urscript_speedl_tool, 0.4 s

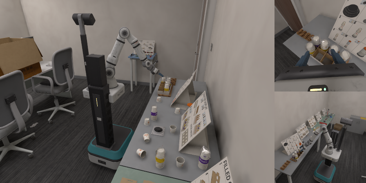R 245 637 1744, 71 64 28, 38 -1 -92, 74. Base. Camera 1606, -1 43 90, 100 1 0

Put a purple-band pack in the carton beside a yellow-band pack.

speedl(in_tool([-0.091, 0.162, -0.091, -0.23, 0.00, 0.21]), a=5)
rq_move(83)
set_base([0.000, 0.000, 0.000])
